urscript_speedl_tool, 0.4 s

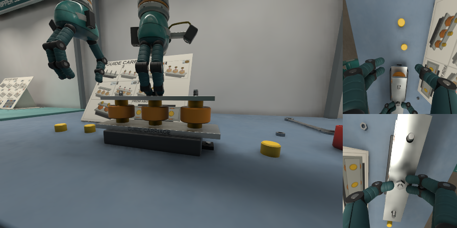R -32 -1 263, 1 100 0, -5 0 -100, 21, tips 0 -20 129, 12 19 131, -12 19 131. L -216 -54 315, 0 100 1, 29 -1 96, 65, tips 0 42 146, 12 -41 147, -12 -41 147. Base. Camera 100, 0 14 99, 100 0 0

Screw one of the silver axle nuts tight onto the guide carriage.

speedl(in_tool([-0.002, -0.003, 0.000, 0.00, 0.00, -2.15]), a=5) # right
rq_move(213) # right
set_thumb([0.000, 0.000, 0.000]) # right
set_index([0.000, 0.000, 0.000]) # right
set_middle([0.000, 0.000, 0.000]) # right
speedl(in_tool([0.000, 0.000, 0.000, 0.00, 0.00, 0.00]), a=5) # left
rq_move(122) # left
set_thumb([0.000, 0.000, 0.000]) # left
set_index([0.000, 0.000, 0.000]) # left
set_middle([0.000, 0.000, 0.000]) # left
set_base([0.000, 0.000, 0.000])
